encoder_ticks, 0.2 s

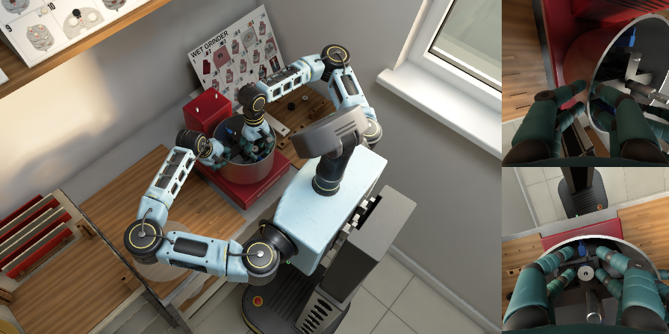R joints 96 45 -88 122 107 -91 6, 344 -106 221, -18 7 -98, 33 94 1, 29, tips 19 -23 131, 19 22 131, -19 23 131, -19 -23 131. L joints 92 35 -90 108 -78 65 -25, 422 -11 213, -4 -46 -89, -9 -88 46, 0, tips 19 8 131, 19 -6 130, -19 -7 130, -19 7 130. Torso joints 750. Base. Camera -90 482 1311, 32 -41 -85, -78 -63 1
3139,2560,1043,3431,3270,1010,2119,29,19,-23,131,19,22,131,-19,23,131,-19,-23,131,3091,2451,1025,3279,1165,2790,1763,0,19,8,131,19,-6,130,-19,-7,130,-19,7,130,750,0,0,2048

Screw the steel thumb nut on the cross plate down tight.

3132,2525,1051,3414,3257,938,1780,30,19,-23,131,19,23,131,-19,23,131,-19,-23,131,3091,2454,1028,3281,1167,2787,1763,0,19,-11,121,19,21,113,-19,19,114,-19,-24,108,750,0,0,2048
